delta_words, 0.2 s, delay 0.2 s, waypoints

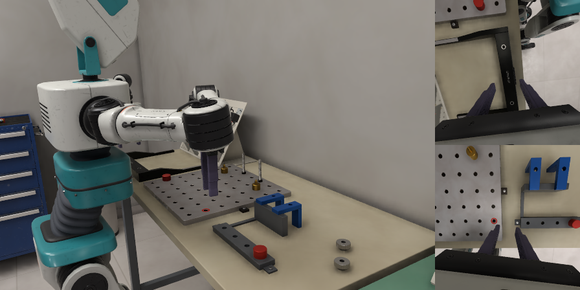R -38 372 979, 0 100 1, 33 1 -94, 44. L -391 357 1516, 0 100 -1, -86 0 -50, 69. Base. Camera 1337, -1 24 97, 100 5 0

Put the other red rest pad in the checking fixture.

R right 45 down 1 near 87 tipnear 1 ccw 2 L right 0 tipaway 0 B500500500
